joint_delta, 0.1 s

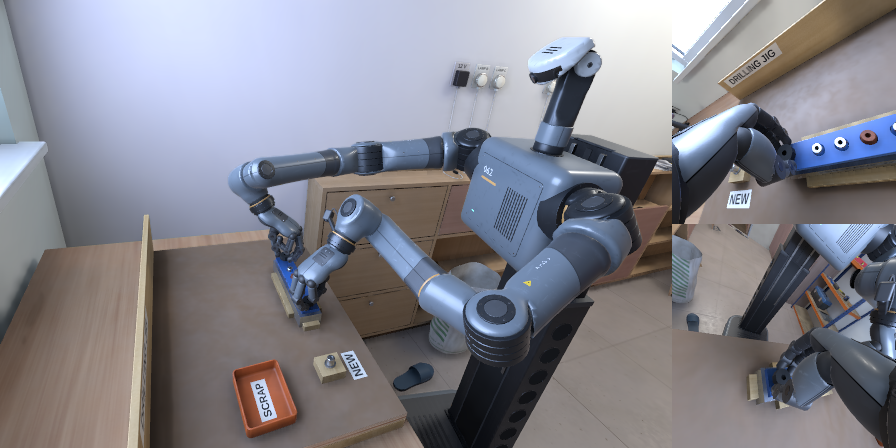R joints 70 33 -55 54 105 -110 -116, 599 -153 101, 0 1 -100, -90 44 0, 21, tips 17 28 123, 25 65 124, 6 65 124, -13 42 57. L joints 58 35 -68 108 31 -102 107, 564 34 100, -1 -2 -100, -87 -50 1, 21, tips 16 -28 123, 25 -66 124, 6 -65 124, -13 -42 57. Torso joints 693. Base. Camera 711 678 637, -25 -85 -46, -97 22 12

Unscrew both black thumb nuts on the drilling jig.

R516486480481498482453485t501508498i500495499m500497498r500500500 L505477504479506459532485t502490498i500504499m500504499r500501501 B500500500
